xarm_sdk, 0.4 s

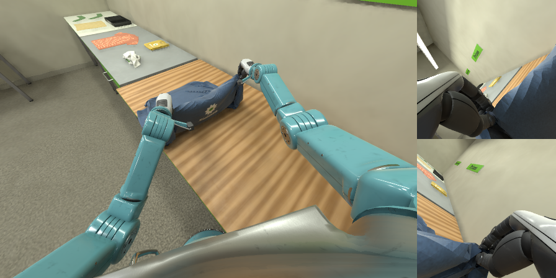R 781 -370 212, 54 -5 -84, 84 -7 54, 0, tips 16 43 122, 20 57 125, 3 56 124. L 598 20 211, 54 -2 -84, -84 4 -54, 0, tips 12 -44 122, 21 -55 125, 4 -57 126. Base. Head -15 52. Camera 130 -19 589, 59 -16 -79, -26 -97 0
right.set_servo_cartesian([781.1, -369.5, 212.3, 147.1, 0.1, 85.3])
right.set_gripper_position(0)
right.move_thumb(16.1, 42.7, 122.3)
right.move_index(20.3, 56.7, 125.1)
right.move_middle(3.2, 55.6, 123.9)
left.set_servo_cartesian([597.7, 19.6, 211.4, -147.2, 0.2, -92.7])
left.set_gripper_position(0)
left.move_thumb(12.0, -44.3, 122.3)
left.move_index(20.6, -55.1, 125.1)
left.move_middle(4.4, -56.6, 125.6)
base.move(0.0, 0.0, 0.0)
head.move(-15.0, 52.0)

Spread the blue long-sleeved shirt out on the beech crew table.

right.set_servo_cartesian([774.0, -372.7, 206.4, 147.1, 0.1, 85.8])
right.set_gripper_position(3)
right.move_thumb(19.0, 67.0, 109.9)
right.move_index(19.7, 36.7, 115.7)
right.move_middle(4.2, 47.0, 119.6)
left.set_servo_cartesian([590.6, 16.5, 205.5, -147.2, 0.2, -92.2])
left.move_thumb(19.0, -70.2, 109.2)
left.move_index(19.6, -34.4, 115.1)
left.move_middle(4.8, -45.3, 119.9)
base.move(0.1, 0.1, 0.0)
